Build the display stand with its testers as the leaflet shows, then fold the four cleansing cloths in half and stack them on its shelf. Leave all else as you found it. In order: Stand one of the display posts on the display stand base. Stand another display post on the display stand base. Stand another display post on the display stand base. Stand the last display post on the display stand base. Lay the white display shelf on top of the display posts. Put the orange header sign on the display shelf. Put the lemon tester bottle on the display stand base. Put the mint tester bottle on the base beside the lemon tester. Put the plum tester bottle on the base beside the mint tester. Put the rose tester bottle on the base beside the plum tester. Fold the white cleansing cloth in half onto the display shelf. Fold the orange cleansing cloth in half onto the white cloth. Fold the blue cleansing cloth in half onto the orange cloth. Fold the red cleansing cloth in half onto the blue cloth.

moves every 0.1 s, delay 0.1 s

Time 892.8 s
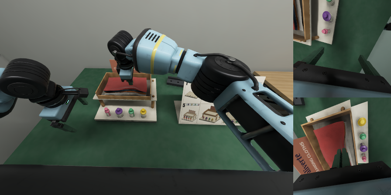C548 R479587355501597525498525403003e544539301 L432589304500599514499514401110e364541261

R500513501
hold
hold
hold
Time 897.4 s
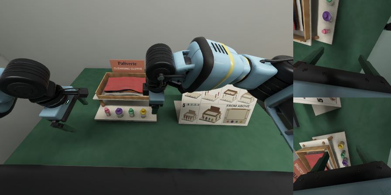C548 R512585315500598521499521402091e591540299 L432589304500599514499514401110e364541261

R537509473496500499500
R536509474495500499507
R530507478496500500500
R522505484497500500500
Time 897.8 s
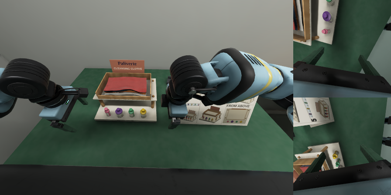C548 R528589304500599515499515401110e606543292 L432589304500599514499514401110e364541261

R511502491
R503501497
hold
hold
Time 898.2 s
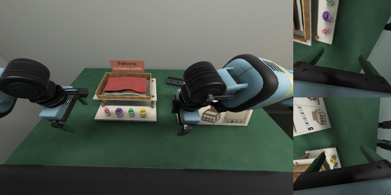C548 R532589301500599514499514401110e609543290 L432589304500599514499514401110e364541261

hold
hold
hold
hold
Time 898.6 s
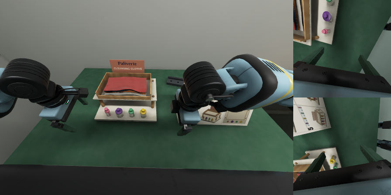C548 R532589301500599514499514401110e609543290 L432589304500599514499514401110e364541261

hold
hold
hold
hold
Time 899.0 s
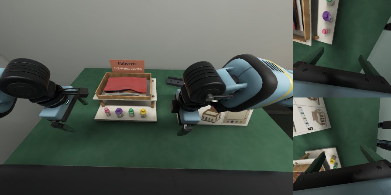C548 R532589301500599514499514401110e609543290 L432589304500599514499514401110e364541261

done
